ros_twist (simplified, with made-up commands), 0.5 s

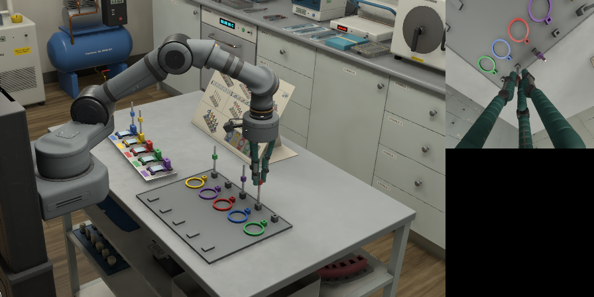R 543 -224 108, 0 -1 -100, 1 100 -1, 16. Base. Camera -405 -1285 951, 54 70 -47, 80 -60 2

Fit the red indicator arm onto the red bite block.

twist: {linear: {x: -0.013, y: 0.079, z: 0.239}, angular: {x: 0.00, y: 0.00, z: -0.02}}
gripper: {position: 0.012}
cmd_vel: {linear: {x: 0.000, y: 0.000}, angular: {z: 0.000}}
